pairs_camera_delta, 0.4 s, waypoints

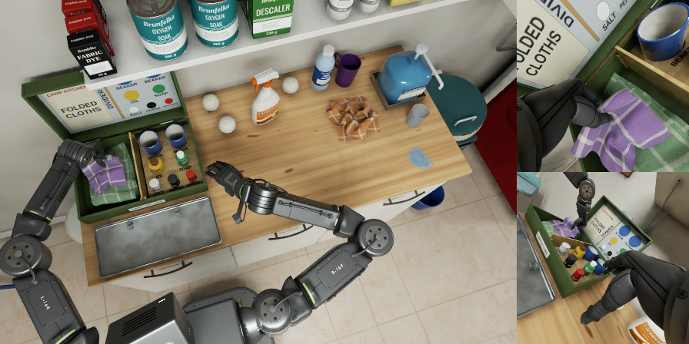R -115 33 1064, -28 13 95, -71 -69 -12, 81, tips 13 -11 103, 18 89 104, 4 89 105, -11 90 102, -24 88 86. L -517 -31 1181, -1 56 83, 21 81 -55, 0, tips 13 -31 105, 18 -43 106, 4 -43 106, -11 -38 103, -23 -40 92. Base. Camera 2077, 1 -37 -93

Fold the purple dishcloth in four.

R: position x=+0 y=+0 z=+0 index index_x=+0 index_y=+0 index_z=+0 middle middle_x=+0 middle_y=+0 middle_z=+0 ring ring_x=+0 ring_y=+0 ring_z=+0 little little_x=+0 little_y=+0 little_z=+0 | L: position x=-5 y=-9 z=+12 rotation rx=-0.6 ry=+2.0 rz=+1.4 thumb thumb_x=+3 thumb_y=-27 thumb_z=-13 index index_x=-2 index_y=+16 index_z=-7 middle middle_x=+0 middle_y=+9 middle_z=-5 ring ring_x=+0 ring_y=+1 ring_z=+0 little little_x=+0 little_y=+0 little_z=+0 | base forward=+0 left=+0 turn_left=+0.0
